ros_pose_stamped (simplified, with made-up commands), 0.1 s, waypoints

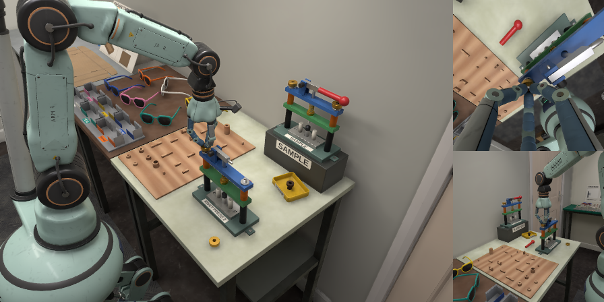R 346 -74 205, 0 0 -100, -95 -32 0, 6, tips 0 -11 146, 10 5 147, -10 6 146. Base. Camera -127 -754 813, 50 61 -61, 78 -63 0
pose: {position: {x: 0.3462, y: -0.0737, z: 0.2045}, orientation: {x: 0.813, y: -0.583, z: 0.001, w: 0.002}}
gripper: {position: 0.0058}
thumb: {thumb_x: 0.0000, thumb_y: -0.0106, thumb_z: 0.1464}
index: {index_x: 0.0096, index_y: 0.0051, index_z: 0.1466}
middle: {middle_x: -0.0096, middle_y: 0.0059, middle_z: 0.1465}
base: {forward: 0.0000, left: 0.0000, turn_left: 0.000}

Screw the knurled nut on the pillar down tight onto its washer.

pose: {position: {x: 0.3461, y: -0.0738, z: 0.2075}, orientation: {x: 0.709, y: -0.706, z: 0.002, w: -0.001}}
gripper: {position: 0.0065}
thumb: {thumb_x: 0.0000, thumb_y: -0.0116, thumb_z: 0.1465}
index: {index_x: 0.0098, index_y: 0.0056, index_z: 0.1461}
middle: {middle_x: -0.0106, middle_y: 0.0061, middle_z: 0.1470}
base: {forward: -0.0002, left: -0.0001, turn_left: 0.000}
